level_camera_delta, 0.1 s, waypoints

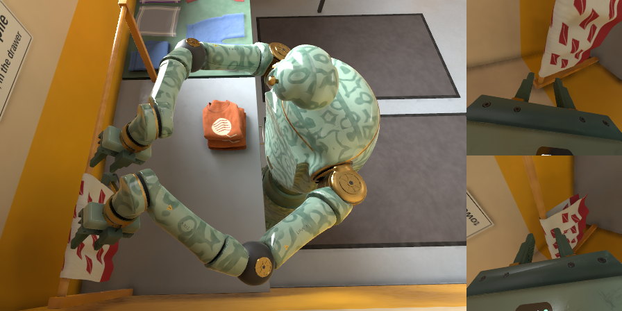R -331 619 256, -76 61 -23, 63 78 1, 40. L -333 622 67, -71 58 -41, 63 78 1, 40. Base. Camera 1896, -1 91 41, 100 1 0

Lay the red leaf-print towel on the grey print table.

R490505495500500500500 L494506494501500500500 B500500500
